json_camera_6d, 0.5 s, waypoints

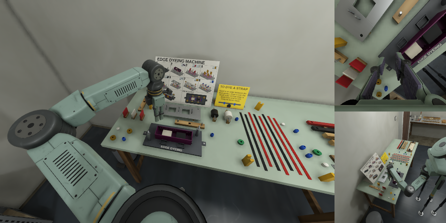R -52 21 618, 0 72 70, 51 60 -62, 26. Base. Camera 552, 0 -72 -70
{"arm": {"position": [-0.052, 0.021, 0.618], "rotation": [0.859, -0.360, 0.365, 0.512, 0.597, -0.617], "gripper": 0.026}, "base": [0.000, 0.000, 0.000]}

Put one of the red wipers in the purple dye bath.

{"arm": {"position": [-0.148, -0.028, 0.672], "rotation": [0.311, -0.663, 0.681, 0.950, 0.223, -0.217], "gripper": 0.027}, "base": [0.000, 0.000, 0.000]}
